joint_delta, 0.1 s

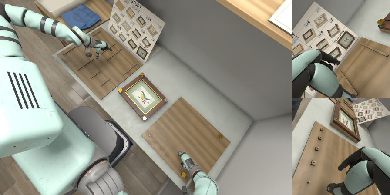R joints -26 77 20 108 131 -72 -45, 316 -445 91, 1 0 -100, 52 86 1, 21, tips 13 16 105, 13 63 106, 6 37 62. L joints 80 94 -86 130 69 -53 77, 449 287 160, 0 0 -100, -98 18 0, 60, tips 13 10 103, 13 -89 104, 5 -36 62. Torso joints 251. Base. Camera 183 -228 871, 31 18 -93, 68 -73 8

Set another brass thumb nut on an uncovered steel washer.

R453479557433555429437501t500500500i500500500m499500499 L500500500500500499500501t501500500i500500500m500500500 B500500500
